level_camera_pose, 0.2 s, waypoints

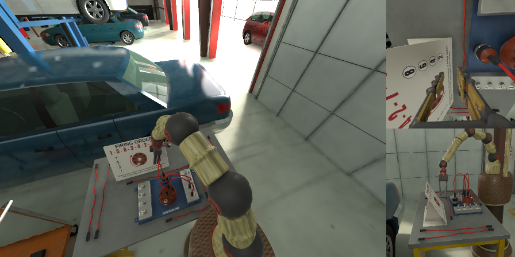R -280 863 514, -23 97 -2, 32 5 -95, 36. Base. Camera 1014, 0 72 70, 100 0 0
R430716379477597498532505405036 B500500500

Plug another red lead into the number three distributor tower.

R429716379477597498532505405036 B492537500
